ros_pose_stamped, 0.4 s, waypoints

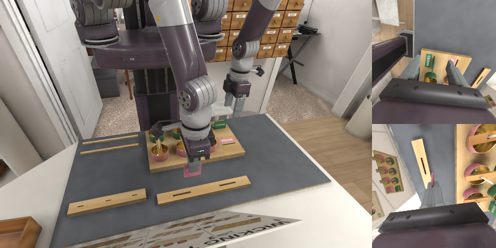R 475 29 101, 1 0 -100, -100 0 -1, 3. L 256 243 117, 0 -1 -100, 100 -1 0, 65. Base. Camera 796 -77 513, -76 20 -62, 24 97 1
right_pose: {position: {x: 0.4745, y: 0.0291, z: 0.1010}, orientation: {x: -0.707, y: 0.707, z: -0.001, w: 0.004}}
right_gripper: {position: 0.0028}
left_pose: {position: {x: 0.2556, y: 0.2435, z: 0.1169}, orientation: {x: 0.710, y: 0.704, z: -0.004, w: 0.004}}
left_gripper: {position: 0.0647}
base: {forward: 0.0000, left: 0.0000, turn_left: 0.000}

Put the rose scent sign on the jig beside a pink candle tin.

right_pose: {position: {x: 0.4204, y: 0.1074, z: 0.1307}, orientation: {x: -0.707, y: 0.707, z: 0.001, w: 0.002}}
right_gripper: {position: 0.0003}
left_pose: {position: {x: 0.2433, y: 0.3370, z: 0.1463}, orientation: {x: 0.708, y: 0.707, z: -0.005, w: 0.002}}
left_gripper: {position: 0.0940}
base: {forward: 0.0001, left: 0.0000, turn_left: 0.000}
